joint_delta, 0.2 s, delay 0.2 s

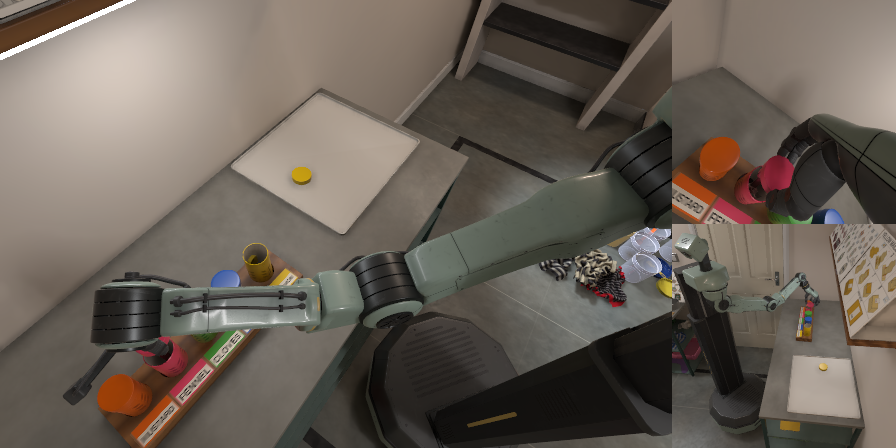R joints -86 59 55 -24 -94 45, 199 762 173, -8 -7 -99, 82 56 -11, 51, tips 19 19 149, 31 90 150, 9 90 150, -14 52 67. Torso joints 576. Base. Camera -76 526 822, 52 -20 -83, -31 -95 4

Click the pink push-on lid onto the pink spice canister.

R508538403542520516485t504546486i498477495m499479493r500500500 B500500500
